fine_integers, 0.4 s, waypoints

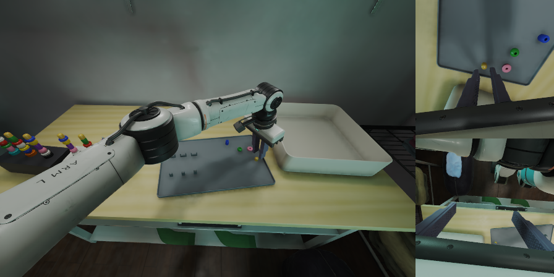R 201 -280 355, 0 0 -100, 0 100 0, 128. L 555 -149 51, 12 -17 -98, 80 61 0, 24. Base. Camera 152 9 500, 71 8 -70, 11 -99 0
20082,-28004,35516,29,31409,36,12800,55506,-14905,5117,13104,26479,-1409,2412,0,0,0

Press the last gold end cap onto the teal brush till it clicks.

20073,-28031,35520,30,31411,50,12800,55565,-14940,4607,13022,26282,-1464,2354,-11,0,0
